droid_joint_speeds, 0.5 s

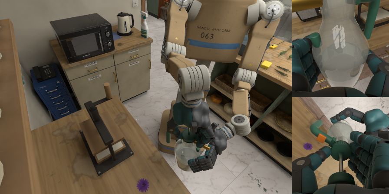R joints 68 10 49 -155 111 99, 697 -124 267, 1 16 -99, -14 98 15, 44, tips 0 -36 180, 43 33 183, 14 33 183, -14 34 183, -43 33 183. L joints 35 -5 57 58 -51 13, 700 -95 115, 47 -79 -39, -88 -46 -12, 105, tips 0 69 180, 43 -62 183, 14 -62 183, -14 -62 183, -43 -62 183. Torso joints 686. Camera 1046 -230 797, -69 -13 -71, -19 98 1

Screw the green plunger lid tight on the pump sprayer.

[0.00, 0.00, 0.00, 0.00, 0.00, 0.00, 0.82, 0.000, 0.000, 0.000, 0.000, 0.000, 0.000, 0.000, 0.000, 0.000, 0.000, 0.000, 0.000, 0.000, 0.000, 0.000, 0.00, 0.00, 0.00, 0.00, 0.00, 0.00, 0.30, 0.000, 0.054, 0.000, 0.000, -0.025, 0.000, 0.000, -0.021, 0.000, 0.000, -0.021, 0.000, 0.000, -0.025, 0.000, 0.000]
